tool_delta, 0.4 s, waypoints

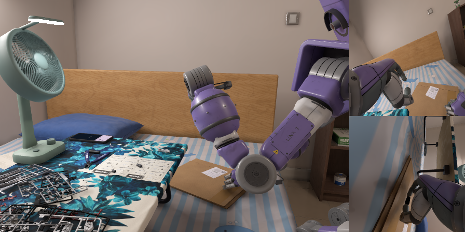R 226 545 1042, -47 62 63, -79 2 -61, 15, tips 17 26 107, 18 67 108, 6 44 67, -10 41 60. L 106 217 938, 18 91 38, 10 37 -92, 11, tips 17 -29 107, 17 -65 108, 6 -43 74, -10 -40 66. Camera 563, 0 24 97, 100 -1 0

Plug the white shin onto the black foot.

R457504475502487485496t500503499i500497499m500500501r500501500 L490505501496500504500t500500500i500500500m500500500r500500499
